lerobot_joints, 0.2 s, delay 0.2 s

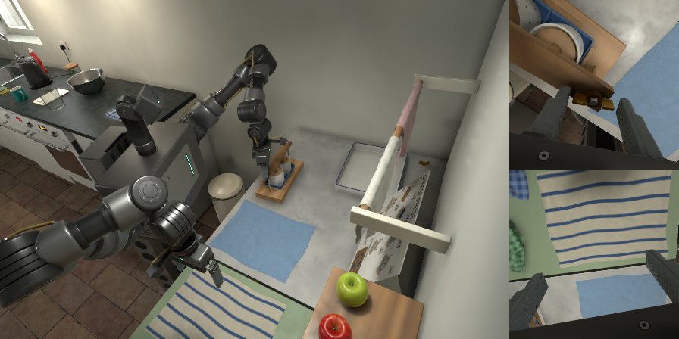R joints 160 46 -127 130 -76 45 84, 360 -331 331, 0 0 -100, -98 18 0, 110. L joints 128 36 -118 142 -65 16 21, 367 243 169, 0 1 -100, 17 -98 -1, 53. Torso joints 670. Base. Camera 710 -655 1026, -30 69 -66, 95 28 -14
{"right_j1.pos": 159.6, "right_j2.pos": 46.0, "right_j3.pos": -127.3, "right_j4.pos": 130.0, "right_j5.pos": -76.0, "right_j6.pos": 45.0, "right_j7.pos": 84.5, "right_grip.pos": 100, "left_j1.pos": 127.8, "left_j2.pos": 36.3, "left_j3.pos": -117.9, "left_j4.pos": 141.6, "left_j5.pos": -64.6, "left_j6.pos": 15.9, "left_j7.pos": 21.4, "left_grip.pos": 48, "t1.pos": 670.3, "forward.pos": 0.0, "left.pos": 0.0, "turn_left.pos": 0.0}

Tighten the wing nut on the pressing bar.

{"right_j1.pos": 159.6, "right_j2.pos": 46.0, "right_j3.pos": -127.3, "right_j4.pos": 130.0, "right_j5.pos": -76.0, "right_j6.pos": 45.0, "right_j7.pos": 84.5, "right_grip.pos": 100, "left_j1.pos": 127.7, "left_j2.pos": 36.4, "left_j3.pos": -117.9, "left_j4.pos": 141.6, "left_j5.pos": -64.6, "left_j6.pos": 15.9, "left_j7.pos": 21.3, "left_grip.pos": 39, "t1.pos": 670.3, "forward.pos": -0.1, "left.pos": 0.0, "turn_left.pos": 0.0}
